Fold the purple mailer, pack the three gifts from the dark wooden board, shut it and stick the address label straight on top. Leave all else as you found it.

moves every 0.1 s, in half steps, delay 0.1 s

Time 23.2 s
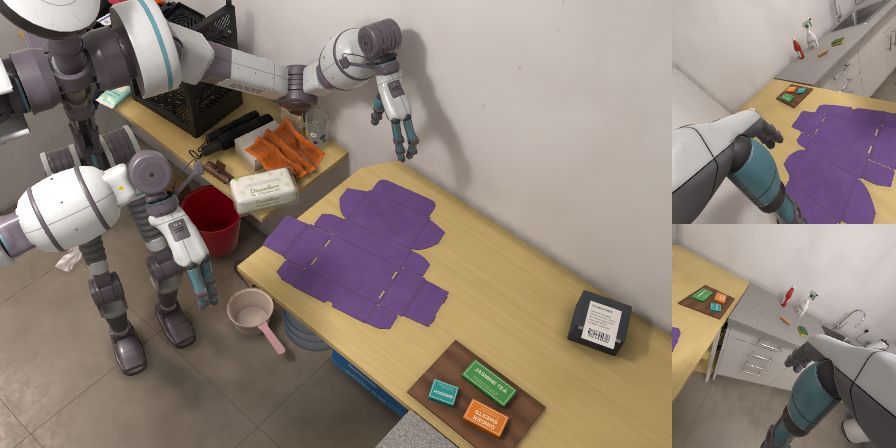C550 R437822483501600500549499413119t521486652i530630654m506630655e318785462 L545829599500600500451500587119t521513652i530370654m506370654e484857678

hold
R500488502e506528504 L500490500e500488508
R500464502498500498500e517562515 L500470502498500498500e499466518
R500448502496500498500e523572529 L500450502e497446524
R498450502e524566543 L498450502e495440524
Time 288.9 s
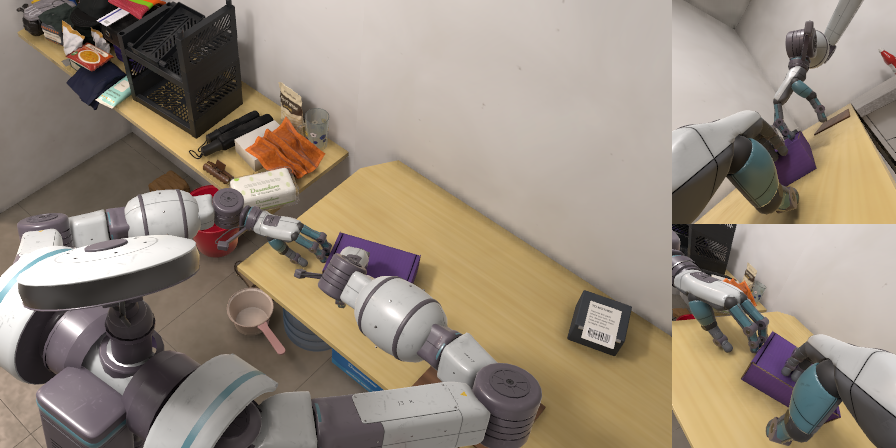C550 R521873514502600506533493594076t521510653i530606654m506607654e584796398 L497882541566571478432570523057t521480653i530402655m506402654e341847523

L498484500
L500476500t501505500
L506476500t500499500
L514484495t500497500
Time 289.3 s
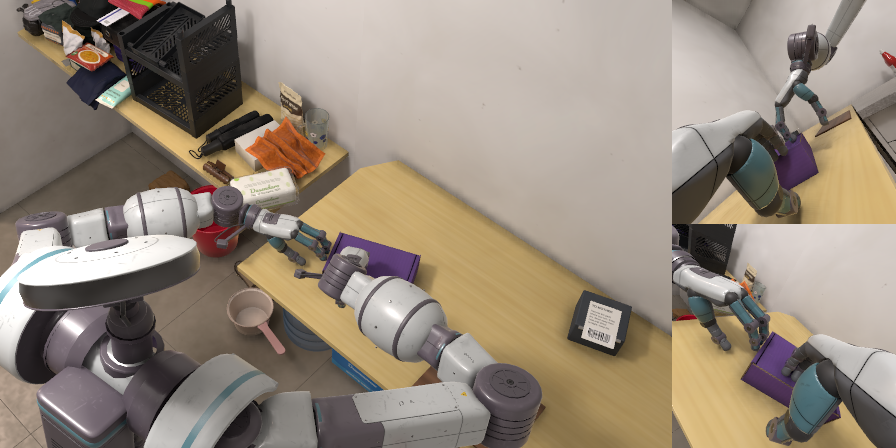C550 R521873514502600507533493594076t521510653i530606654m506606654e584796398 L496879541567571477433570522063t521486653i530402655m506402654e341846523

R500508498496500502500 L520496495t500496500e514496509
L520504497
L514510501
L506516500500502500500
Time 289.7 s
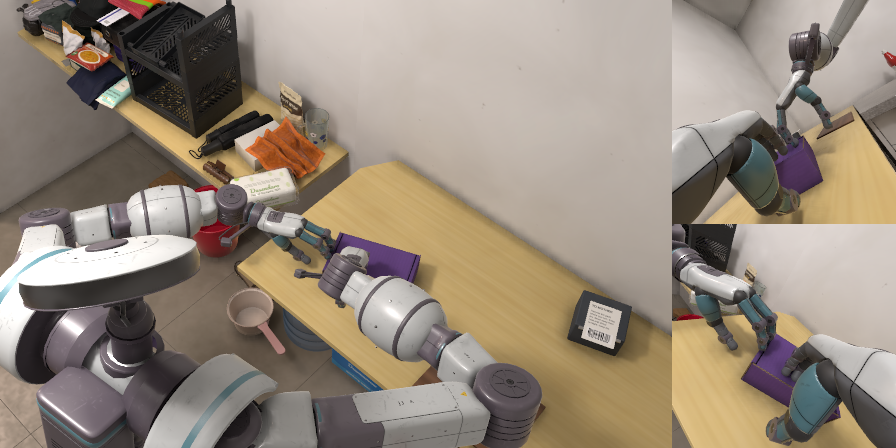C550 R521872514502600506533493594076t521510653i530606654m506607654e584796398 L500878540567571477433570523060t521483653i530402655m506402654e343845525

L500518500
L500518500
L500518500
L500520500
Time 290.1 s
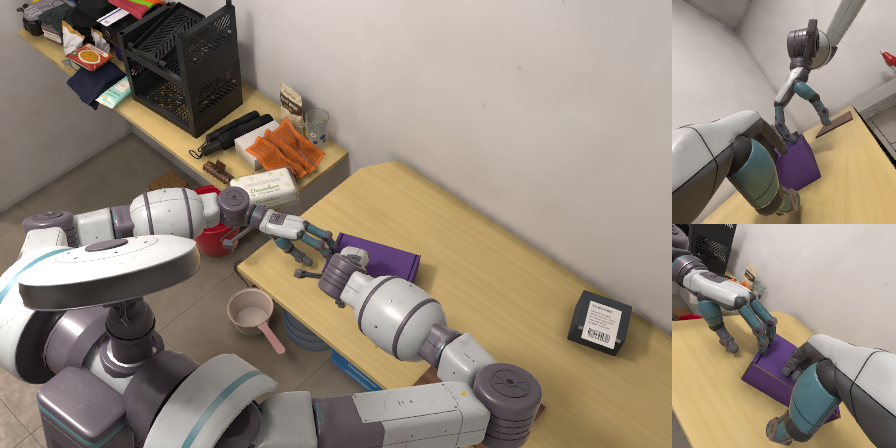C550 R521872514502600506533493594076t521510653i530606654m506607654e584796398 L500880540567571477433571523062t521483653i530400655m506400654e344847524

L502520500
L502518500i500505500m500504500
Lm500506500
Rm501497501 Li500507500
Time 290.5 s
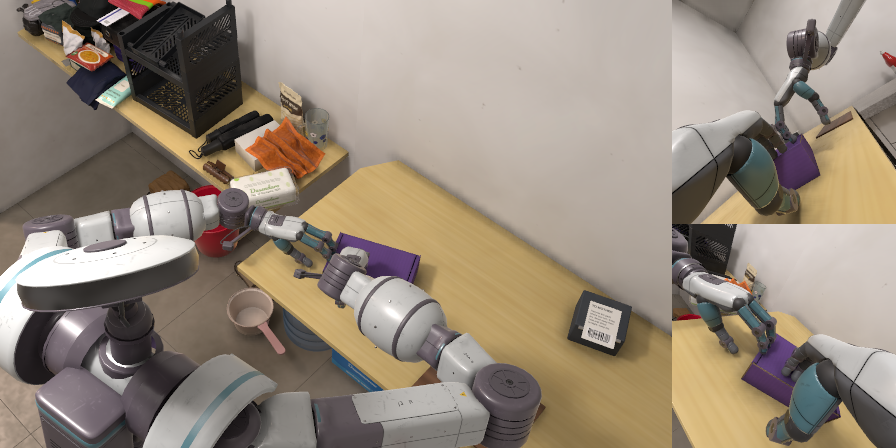C550 R520872513502600506533493594076t521510653i530606654m506607654e584796398 L500881540568570477434572523065t521483653i530398655m506398654e345849523

Li500508499m500507500
R502496502 Li500509499m500508500
R504470502e504474500 Lm500509500
R518440501e507456488 Li500510500
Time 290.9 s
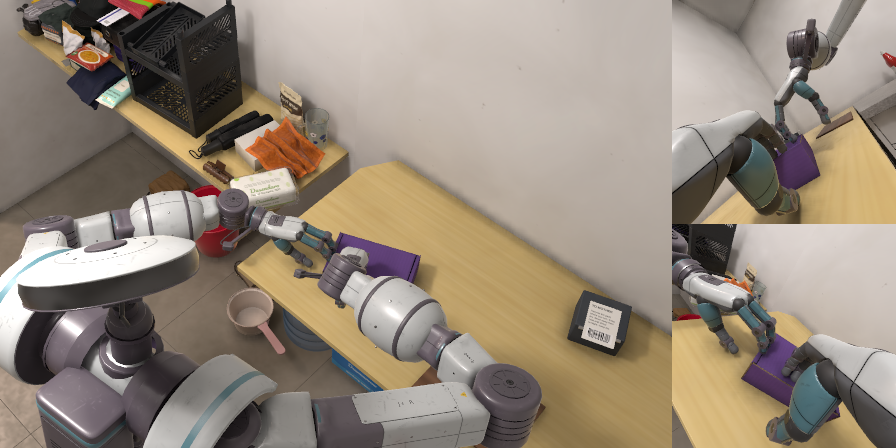C550 R520872513502600506533494594075t521510653i530606654m506605655e584796398 L500881540568569477434572523064t521483653i530398654m506398655e345849523

R542418496m500501499e512446465 Lm500509500
R562416491m499502499e513448447 Li500510500m500509499
R572418489e511450441 Lm500509499
R562432493e508458452 Li499511499m500510499
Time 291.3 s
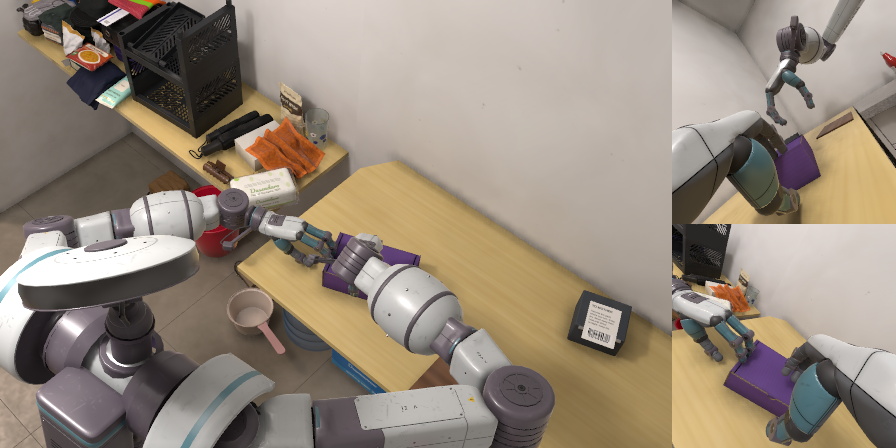C550 R529855512502600505533495594076t521510653i530606654m506606655e586786392 L500880540568569477435572523062t521483653i530400655m506400655e345849523

R532466496
Lm500509499
hold
Li500510499
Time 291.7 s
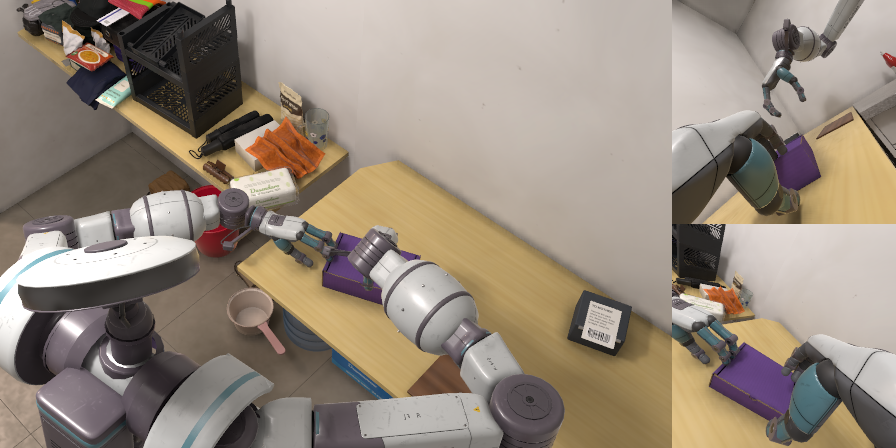C550 R535849510501600505533495594076t521510653i530606654m506606654e587781385 L500880540568569477435572523061t521483653i529401654m506401654e345849523

R502500504
hold
R504500506
Li501510500
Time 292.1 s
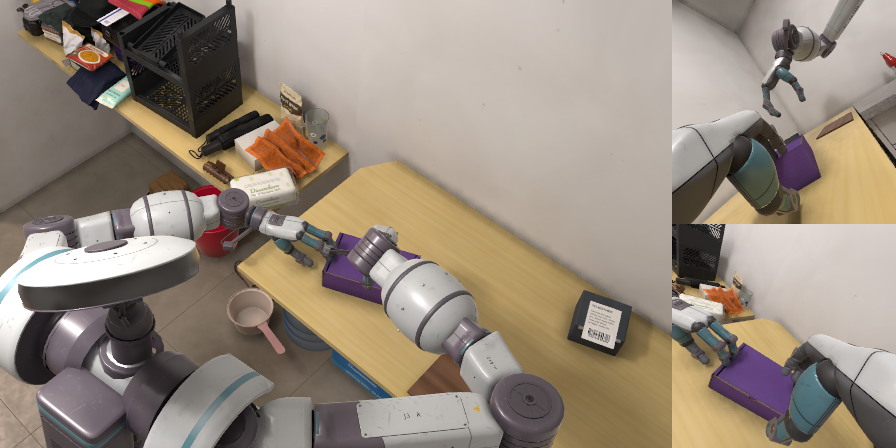C550 R535848511501600505533495594076t521510653i530606654m506606654e587781385 L500880540568569477435572523060t521483653i529402654m506402654e345849523

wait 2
Li500510499
Rt500498500i500503501m500501500
Rt500491501i501509502m501507501
Rt500483500i503518500m502515500
Rt500480499i504518499m503520500
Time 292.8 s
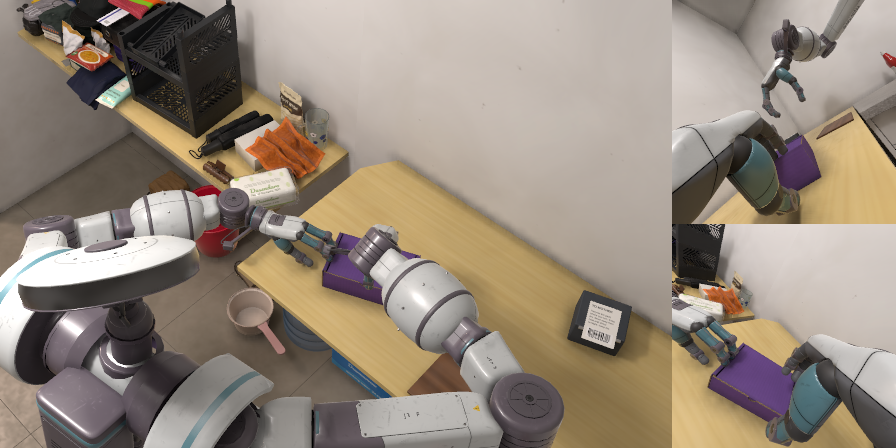C550 R536848511502600505533495594081t521507653i530610656m506608655e587780386 L500880540568569477435572523060t521482653i530402655m506402654e345849523

Rt500485498i503511499m503517499
Ri501507498
hold
hold
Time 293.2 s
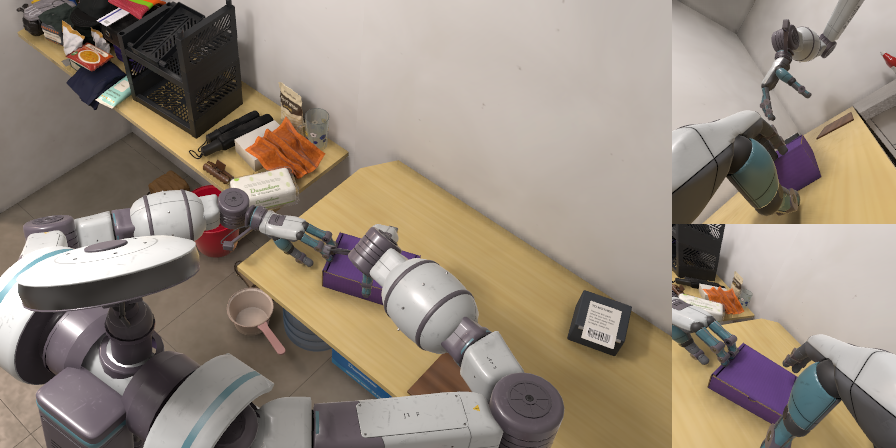C550 R536848511502600505533495594119t521487652i534627654m509629654e587780386 L500880540568569477435572523060t521482653i530402655m506402654e345849523

Ri500501500m500501500 Li499510499
R504502504
R506504506500500502500
R512506509502498504500 Lm501509499
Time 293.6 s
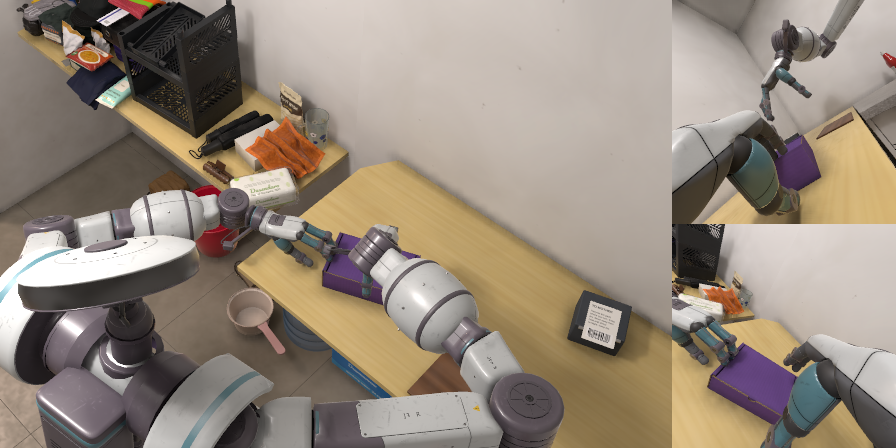C550 R536848511501600505533495594119t521487652i533630653m509630654e587780385 L500880540568569477435572523060t521482653i529402655m506402654e345849523

R519510515504498506500
R525512519508498508500e501524482
R531514521510498510500e501532476 Li500510499
R541518520511500512500e501534470
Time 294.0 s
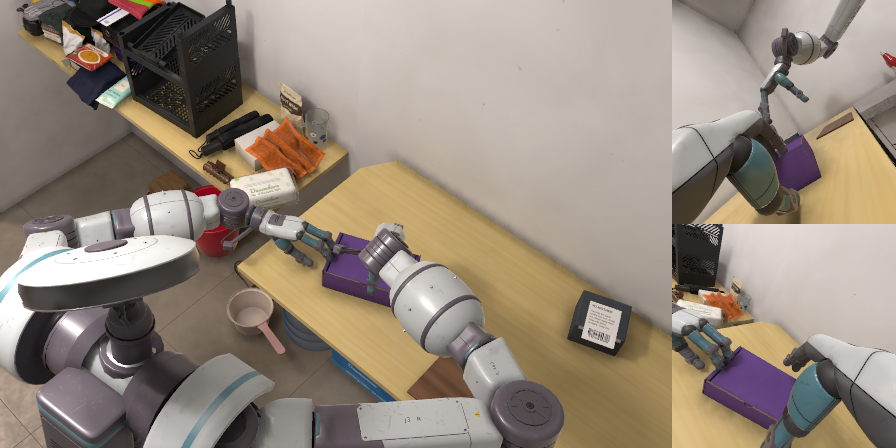C550 R540850514497600509532493594119t521487652i533630654m509630654e587783383 L500880540568569477435572523060t521482653i529402655m506402654e345849523

R551518524513500511500e498534468
R561520523517498511500e498536462 Li500510499m500508499
R571522519518500509500e498538456
R583524514520502509500e496538452
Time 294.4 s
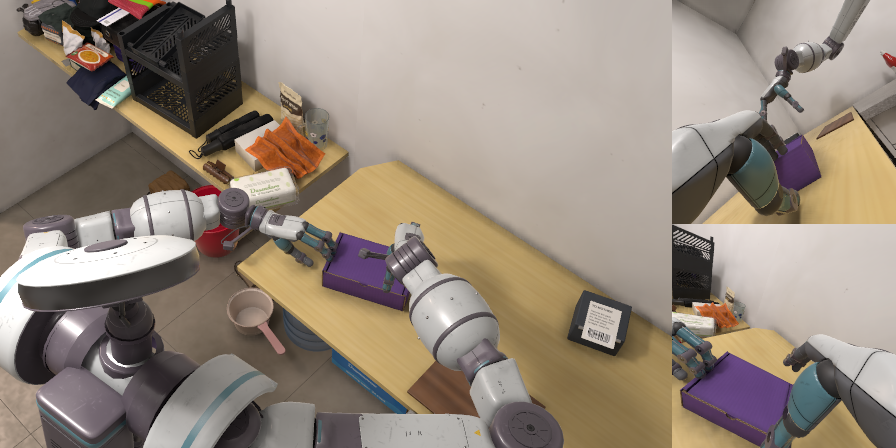C550 R550853519489598518532486594119t521487652i533630654m509630654e587790377 L500880540568569477435572523060t521482653i530402654m506402654e345849523

R594524507522502507500e494538448 Li500510499
R606524499524502505500e493536444 Lm500508499
R616526490526504503500e491536442
R625524480526506501500e489532440
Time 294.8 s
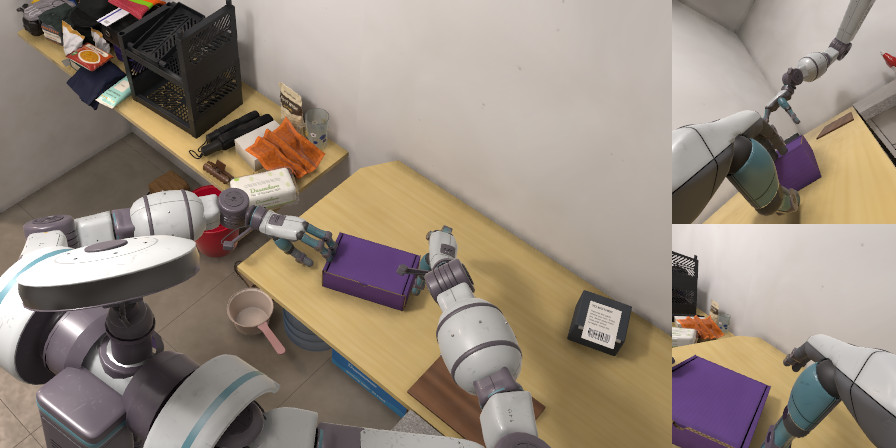C550 R570857520485593533534473590119t521487652i533630654m509630654e586797367 L500880540568569477435572523060t521482653i530402654m506402654e345849523

R633522470526508497500e487528441
R636522457526510493500e487524441
R638520445525510489500e485522441
R637516435523510487500e485518441
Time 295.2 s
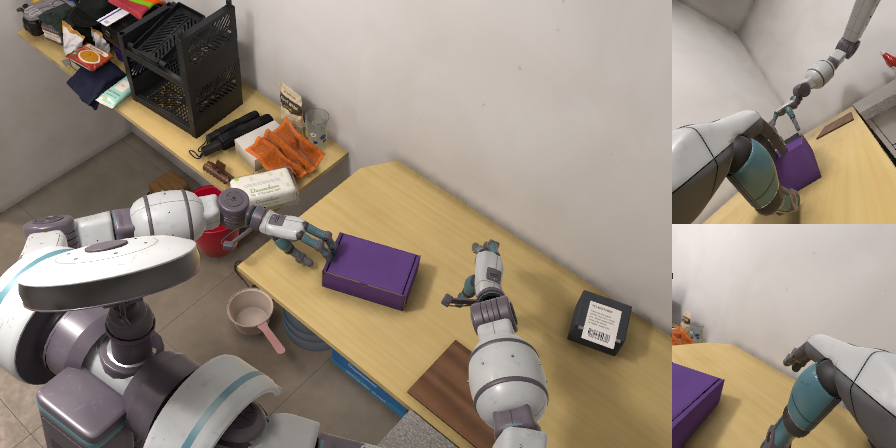C550 R598861513490586551537456582119t521487652i533630654m509630654e584802355 L500880540568569477435572523060t521482653i530402654m506402654e345849523

R635512427521510483500
R630510420519510481500 Lm500507499
R624502416519510481500 Li500510500
R614500414517510479500e484506455
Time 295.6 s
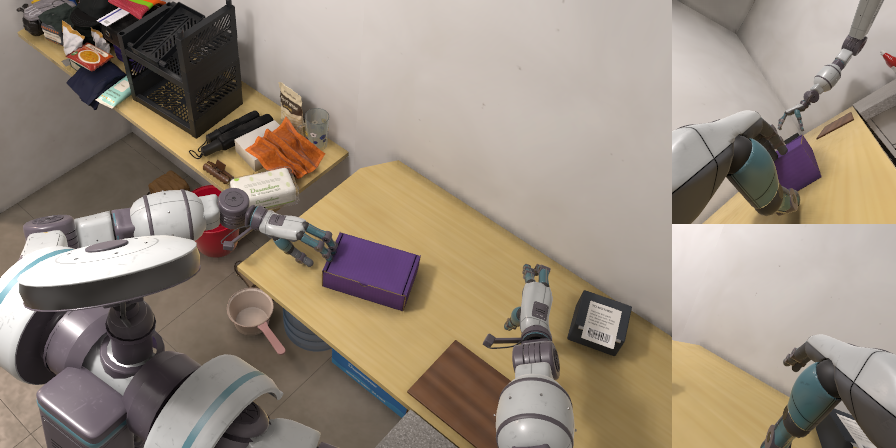C550 R626862498504577564536440571119t521487652i533630654m509630654e581804343 L500880540568569477435572523060t521482653i530402654m506402654e345849523

R602498415513510479500
R592492417511510479500
R580494424509508482500
R569492433509508484500 Li500510499
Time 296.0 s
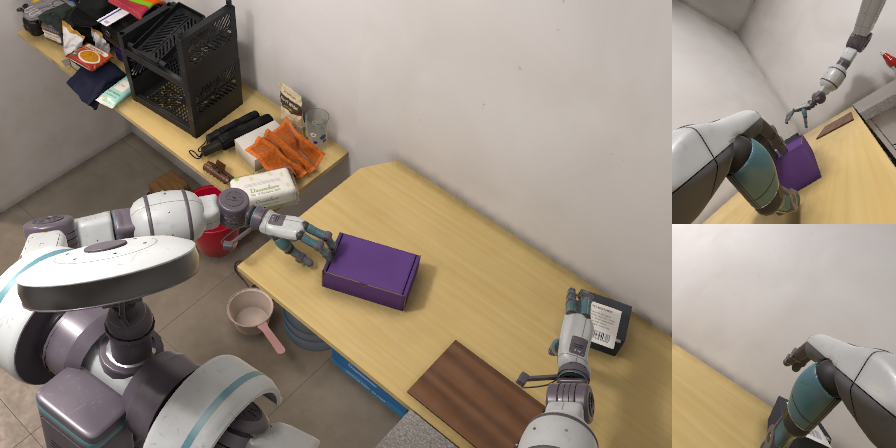C550 R647860480519569570531428562119t521487652i533630654m509630654e579804335 L500880540568569477435572523060t521482653i530402655m506402654e345849523

R557490441507506484500
R544492452503506486500
R534492464504504490500
R523494477502502494500
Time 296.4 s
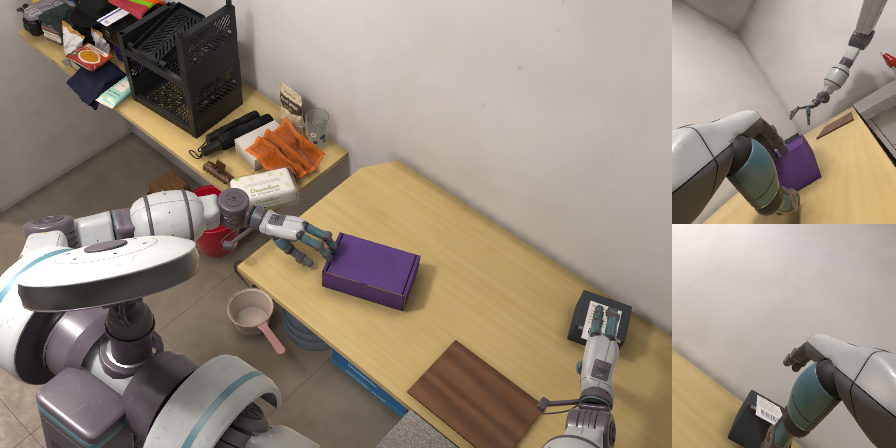C550 R658857468529563572525422558119t521487652i533630654m509630654e577803330 L500880540568569477435572523060t521482653i530402655m506402654e345849523

R512502489 Lm499507499
Li500510499
R502504504
hold
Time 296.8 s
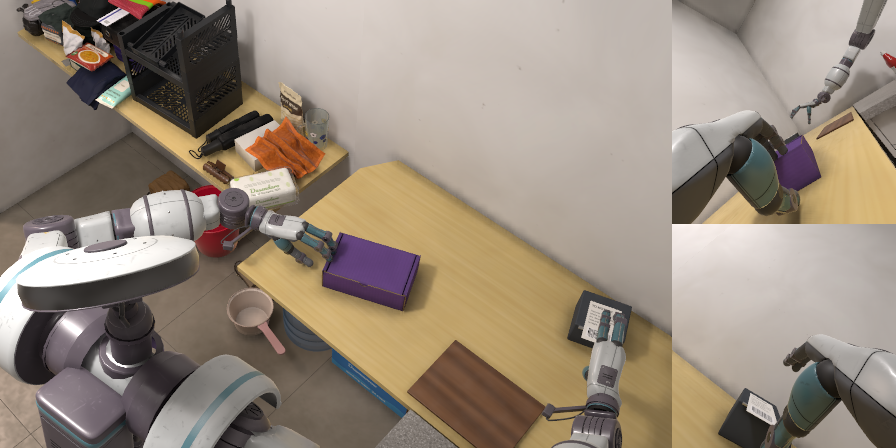C550 R661857465530562573524421557119t521487652i533630654m509630654e577802329 L500880540568569477435572523060t521482653i530402655m505402654e345849523

hold
Lm501507500
R500502502
R500504502
R500504502 Li500510498m500507499
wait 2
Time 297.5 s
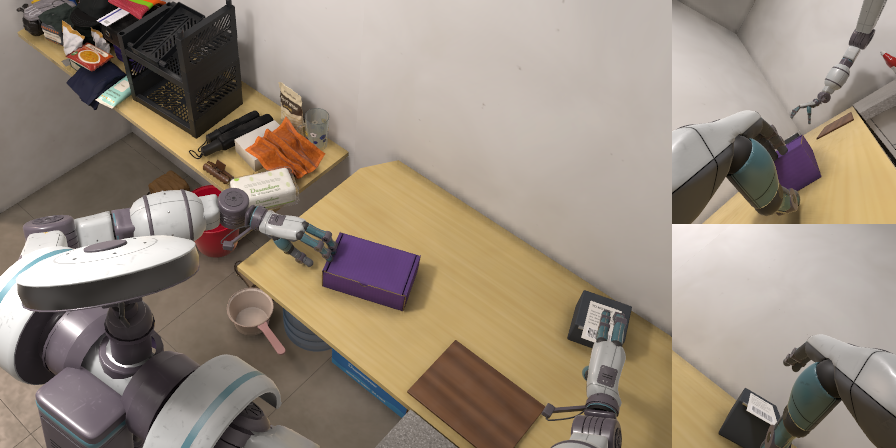C550 R660857465530562573524421557119t521487652i533630654m509630654e577802329 L500880540568569477435572523060t521482653i530402655m506401655e345849523

hold
R502514504i500499500m500499500
R504526506t500504501i500496501m500495500 Li499509500
R504532508t500507501i500493501m500492500
R506530508t500510501i500491500m500489500
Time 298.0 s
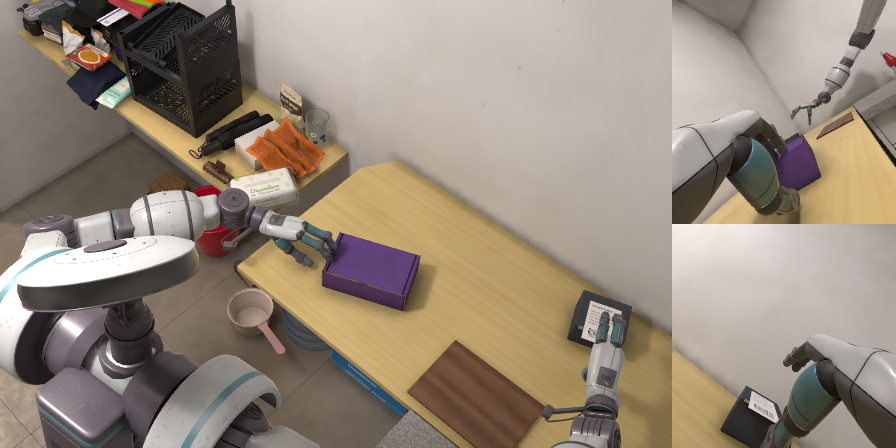C550 R661859465530562573524421557119t521487652i533628654m509629654e577803330 L500880540568569477435572523060t521482653i530402654m506402654e345849523

R506530506500502500500t500511500i500489500m500489500
R504530506t500511500i500489500m500489500
R504528506t500511500i500489500m500489500
R506530508t500511500i500489500m500489500
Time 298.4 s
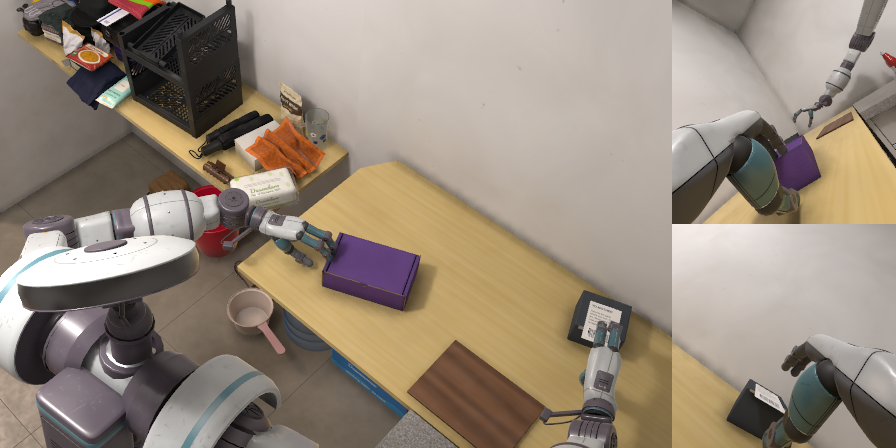C550 R662865466530562573524421557095t521501653i533615655m509616654e577807332 L500880540568569477435572523061t521482653i529401654m506401654e345849523

R507528514t500511500i500489500m500489500 Li500510500
R509522520t500511500i500489500m500489500
R511516521t500511500i500489500m500489500
R511514523t500510500i500489500m500488500 Li501511499m501507499
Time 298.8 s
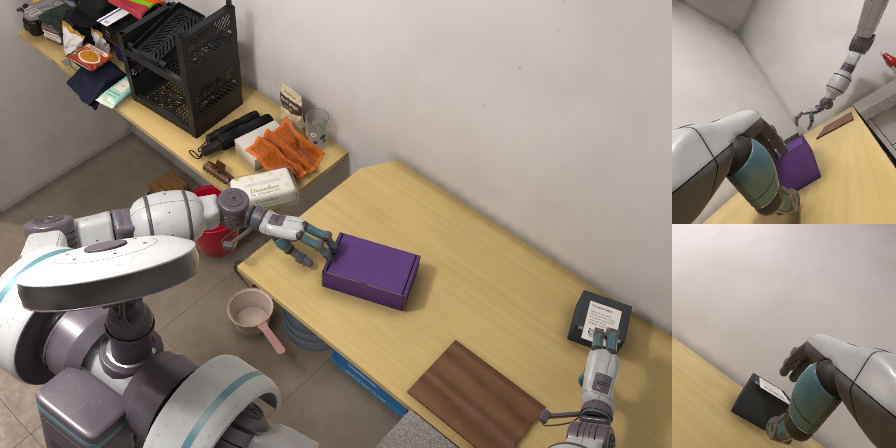C550 R663870468531562573524421557068t521513653i533601655m509602654e577811336 L500880540568569477435572523061t521482653i529401655m506401654e345849523

R513508525t500509500i500489500m500488500
R511508527t500509500i500490500m500489500
R511506525t500509500i500495500m500496500
R511504525t500499500i500499500
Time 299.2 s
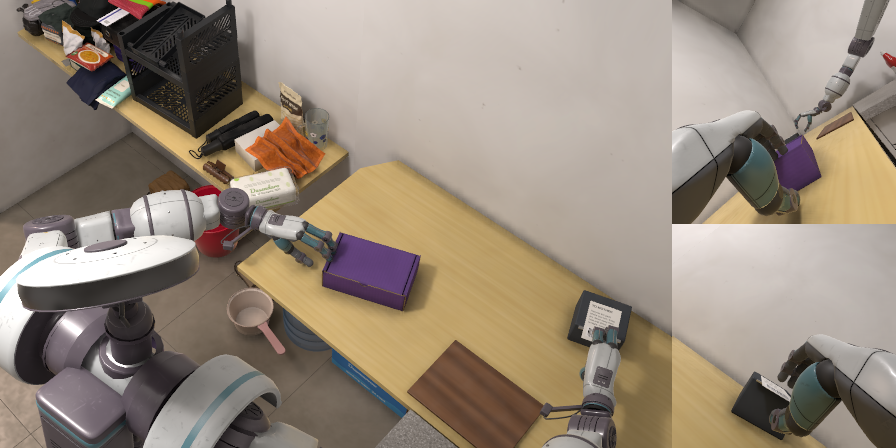C550 R665872473530562573524421557043t521525653i533588655m509588654e578814341 L500880540568569477435572523060t521482653i530402655m506402654e345849523

R511502525t501508499i500494499m500495499 Lm500507500
R509502526t500499500i500498500m500498500
R509500516t500501500i500499500m500499500
Rt501515497i500494499m500494498 Li499510499
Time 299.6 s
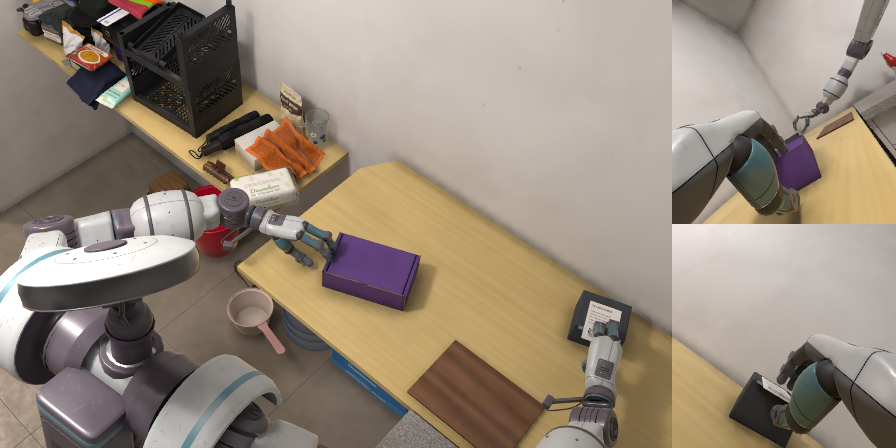C550 R667872478531562573524421557032t522531653i533583654m509583654e579816346 L500880540568569477435572523060t521482653i530402655m506402655e345849523

R502502502t500501500i500501500m500501500
Rt500505499i500498499m500498499 Lm499507499
Rt499495502i500501501m500501502
Rt499501501i500497501m500497501 Li500510498
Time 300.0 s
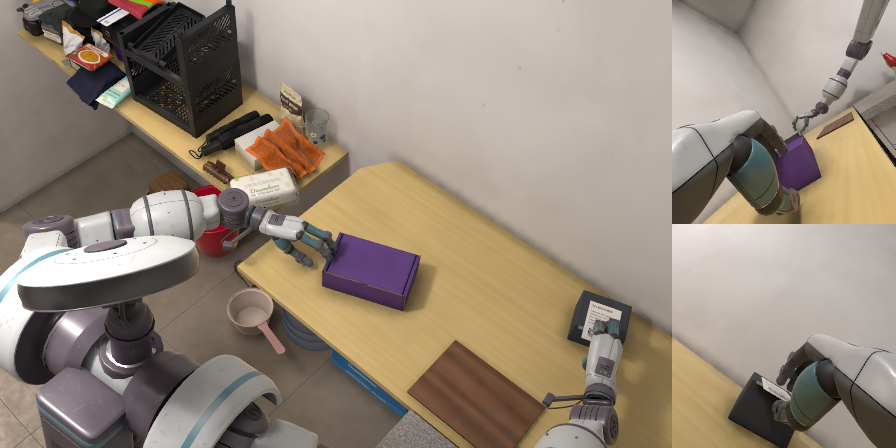C550 R667872479531562573524421557027t522535652i533582654m509582653e579816347 L500880540568569477435572523060t521482653i530402655m506401655e345849523

Rt500502501m500497501
Rt500505500i500495500m500495500
Rt500505500i500493500m500495500
Rt500505500m500495500
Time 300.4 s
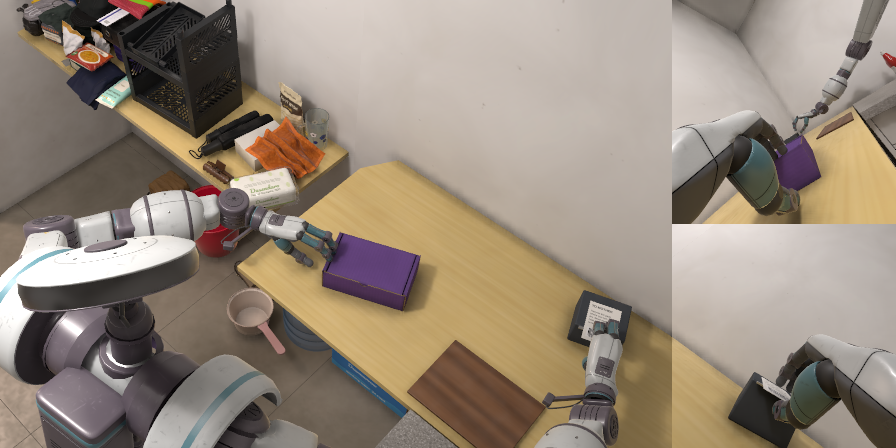C550 R667872479531562573524421557022t522537653i533579655m509579655e579816347 L500880540568569477435572523060t521482653i530402654m505402654e345849523

Rt500505500i500494500m500495500 Li500510500
Rt500505500i500493500m500495500 Lm501507499
Rt500505500i500493500m500495500
Rt500505500i500493500m500495500
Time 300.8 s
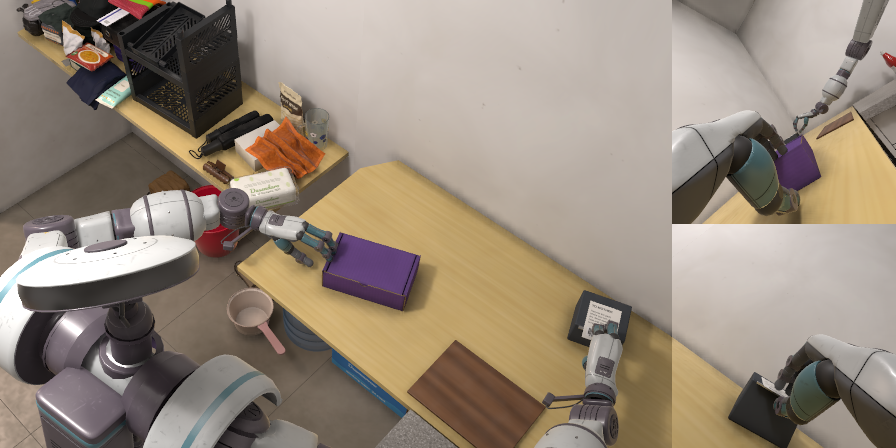C550 R667872479531562573524421557009t522543653i533571655m509573655e579816347 L500880540568569477435572523060t521482653i530402654m505402654e345849523

Rt500505500i500497499m500495500
Rt500506500m500495500
Rt500503499i499495498m500499499
Rt500506497i499493498m500498498 Li500511499
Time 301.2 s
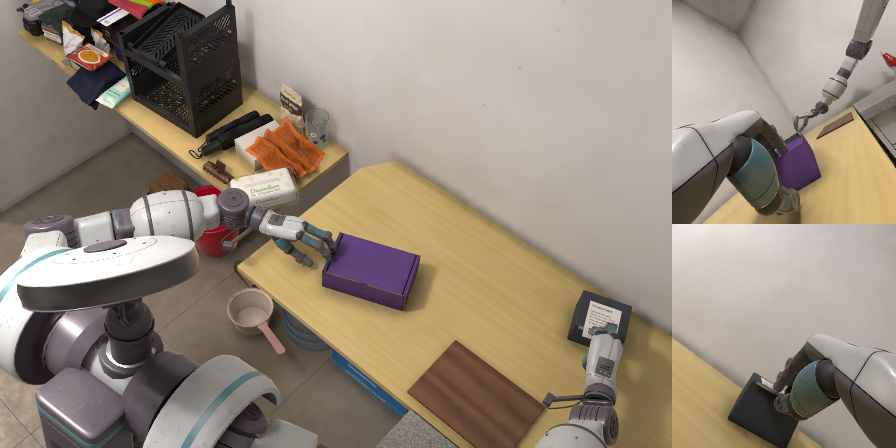C550 R667872479531562573524421557003t522545654i534568655m509568655e579816347 L500880540568569477435572523060t521482653i530402655m506402654e345849523

Rt500506497m499497497
hold
Rt500507498m500498499 Lm500507500
Rm500499500
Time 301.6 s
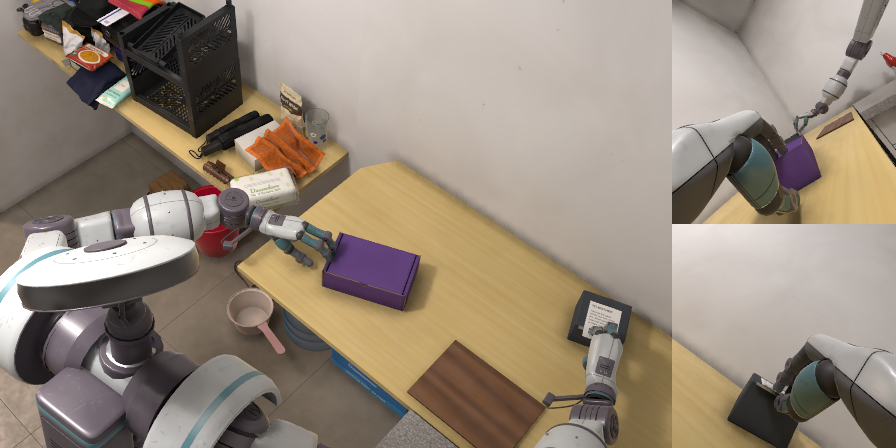C550 R667871479531561573524421556001t522546653i534566655m509567654e579816347 L500880540568569477435572523060t521482653i530402655m506402654e345849523

hold
hold
R500502502
R500498500
R500490498
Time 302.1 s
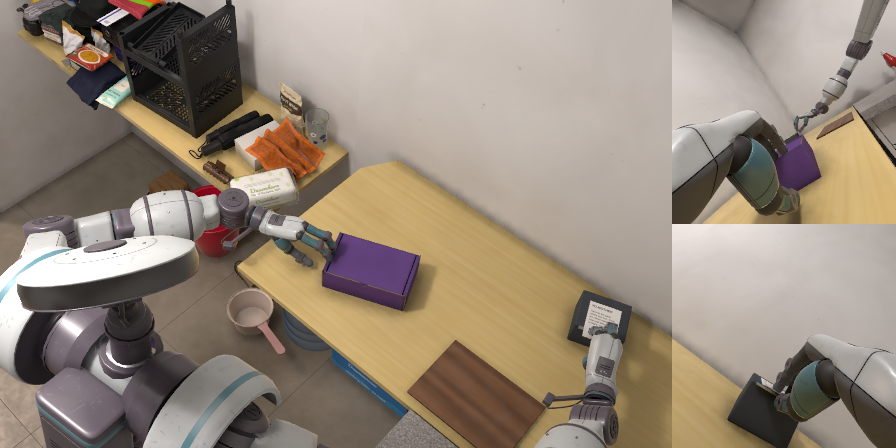C550 R667871479531561573524421556000t522546653i534566655m509567654e579816347 L500880540568569477435572523061t521482653i530402655m506401655e345849523

R498482494
R496474490 Lm499508499
R495468488
R493456486
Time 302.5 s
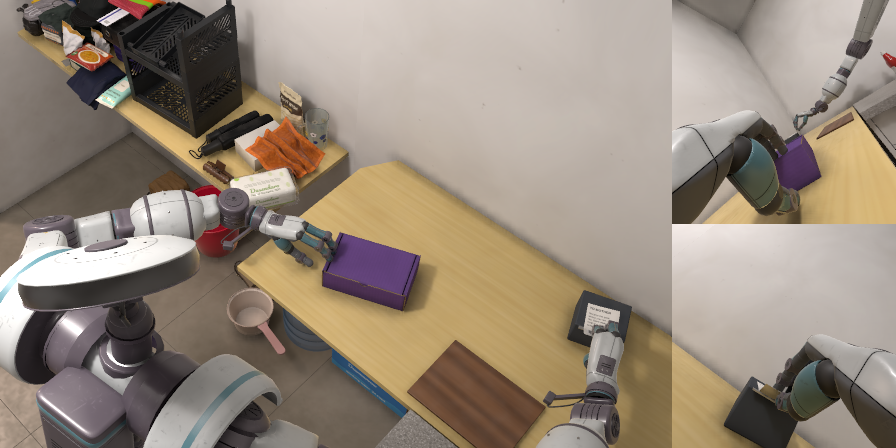C550 R667868477531562573524421557000t521548653i534564655m509567654e579814344 L500880540568569477435572523061t521482653i530402655m506401655e345849523

R493444482
R491434478
R481430481500496500500 Lm501507499
R464436492500488500500t501504499m500497499
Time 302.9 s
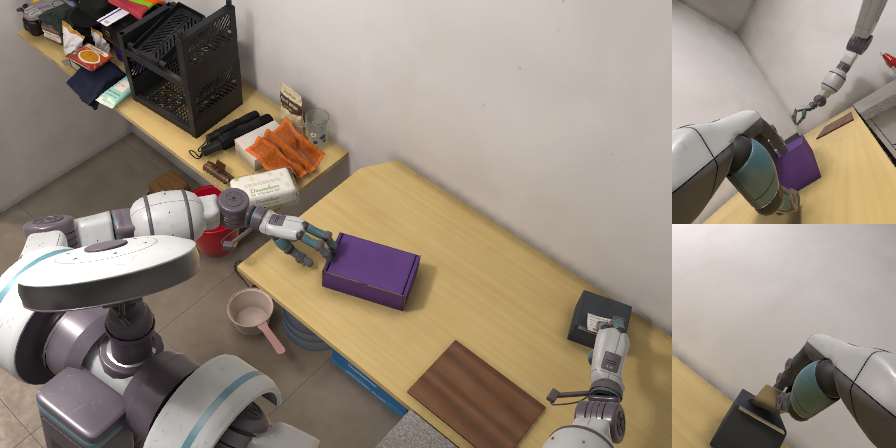C550 R665856473531562572524421557000t521548653i534564655m509567654e578807336 L500880540568569477435572523060t521482653i530402654m505402654e345849523

R448446508500480500500
R433468527500474500500
R426482540500470500500
R420492546500466502500
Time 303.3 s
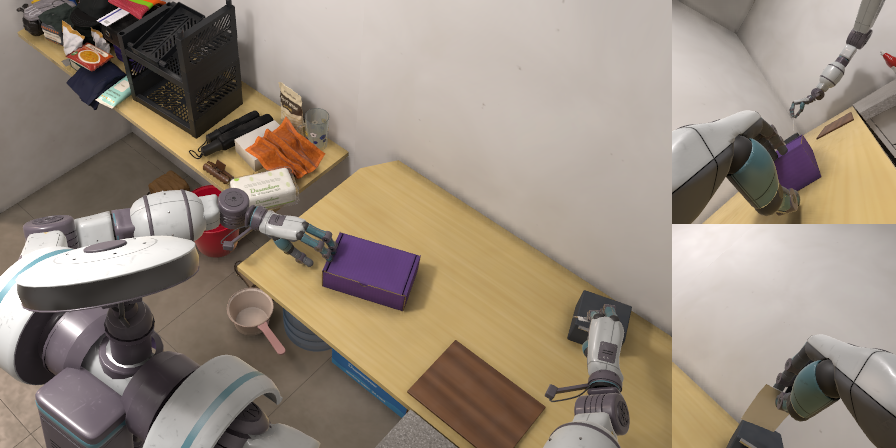C550 R654844474523561576517421559000t521548653i534564655m509567654e578798330 L500880540568569477435572523060t521482653i530402654m506402654e345849523

R420492548500466502500
R420492548500466502500
R420492548500466500500
R420492548500466500500e512496533
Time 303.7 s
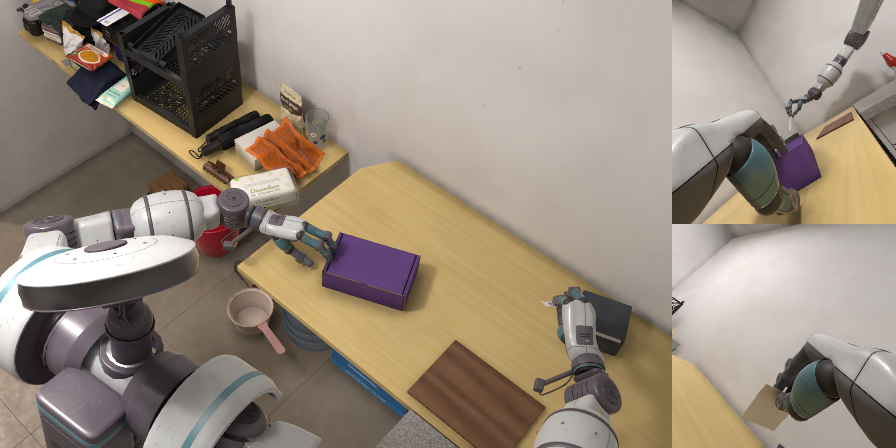C550 R636842483504561579503421561000t521548653i534564655m509567654e580797334 L500880540568569477435572523060t521482653i530402654m506402654e345849523

R420494548500468502500e514496537
R422496548500468502500 Li499511500
R424500548498468500500
R426498548500468500500
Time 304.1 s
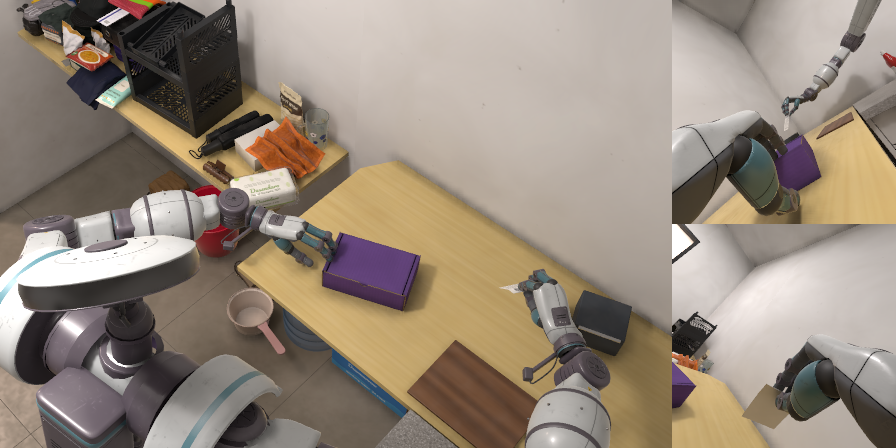C550 R619840492486561578489421560000t521548653i534564655m509567654e582797341 L500880540568569477435572523060t521482653i530402655m506402654e345849523

R426498548500468502500
R426504546498468502500 Li500511499
R428502545498470500500
R430506545500470500500
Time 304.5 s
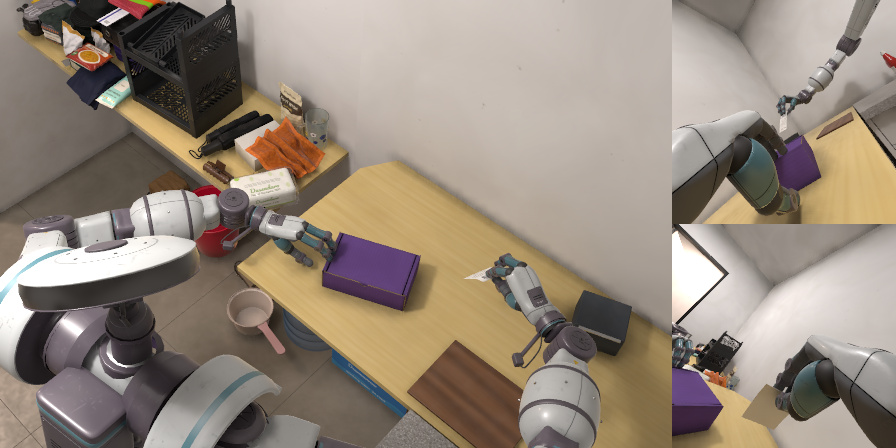C550 R602839501469561573475421556000t521548653i534564655m509567654e584799351 L500880540568569477435572523060t521482653i529402655m506402654e345849523

R428506545500470500500 Lm500507500
R430508545500472502500
R432508543500472502500t502504499i499498500e503506566 Li500511498
R432510543498472500500
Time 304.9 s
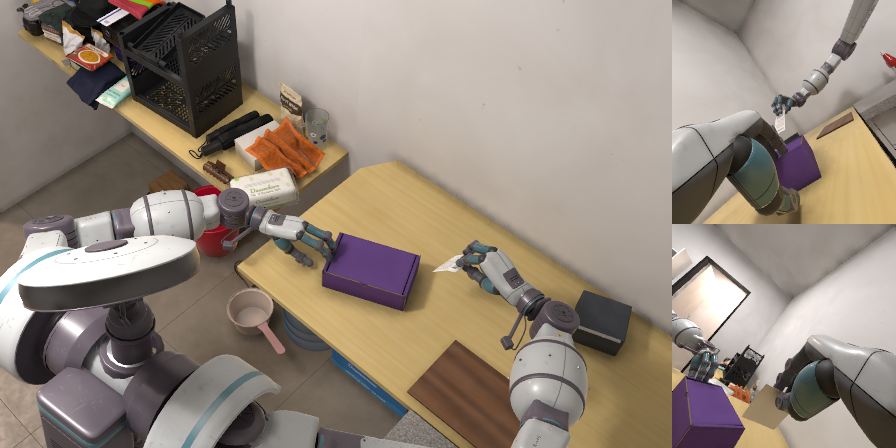C550 R586840509455561565464421550000t521548653i534564655m509567654e585802363 L500880540568569476435572523060t521482653i529402655m506402655e345849523

R432510543498472500500 Lm500507499
R432516543498472500500
R434514543500474500500
R434510543500474500500
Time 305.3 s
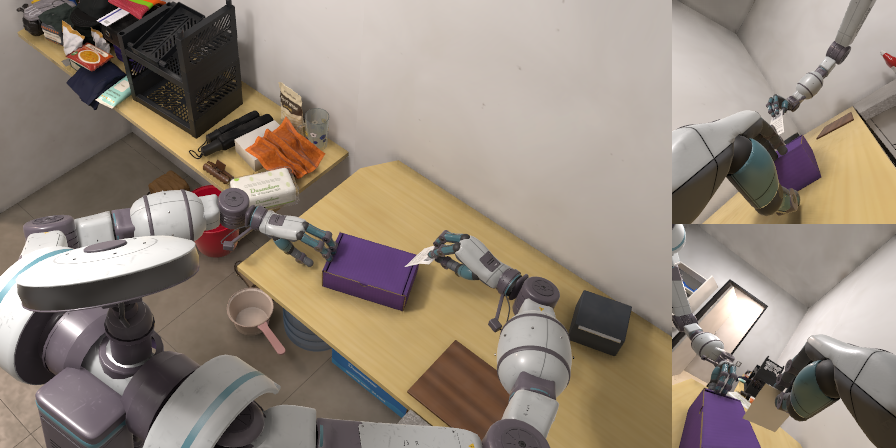C550 R570842517443562554455421542000t522548653i533564655m509566654e585803378 L500880540568569477435572523060t521482653i530402654m506402655e345849523

R432514541500472500500
R432514543500472500500 Lm500506499
R432514543498474500500e484506583
R432512545498474500500e482504583 Li501510499
